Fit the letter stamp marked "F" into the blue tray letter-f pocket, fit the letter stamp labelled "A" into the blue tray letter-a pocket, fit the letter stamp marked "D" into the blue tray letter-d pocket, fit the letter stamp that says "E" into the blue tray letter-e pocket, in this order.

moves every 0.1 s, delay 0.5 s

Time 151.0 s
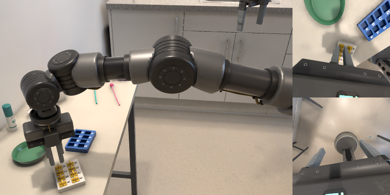C532 R592587498500600500578500562110e662515491 L439639380500600500590500543013e512571385

L500507499
hold
L500501501
L500501501500500500487
hold
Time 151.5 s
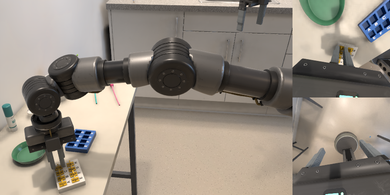C532 R592587498500600500578500562110e662515491 L439643380500600500591500542013e512572385

hold
hold
hold
hold
L500499500
L500497500
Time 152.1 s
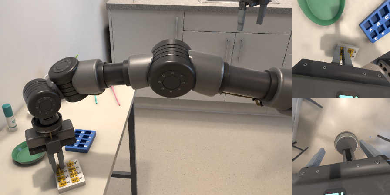C532 R592587498500600500578500562110e662515491 L439644380500600500591500542003e512573384

L500492500
L500488500
L501485501
L501484501500501500500
L502485505500503500500
L504488509500505500500
L507492514499509500500
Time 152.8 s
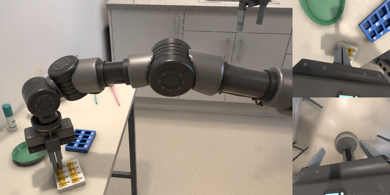C532 R592587498500600500578500562110e662515491 L439642380500600500591500542002e512572384

L509495518499512500500
L510498523500514500500
L511499526500515500500
L512501528500517500500
L512502527500517499500
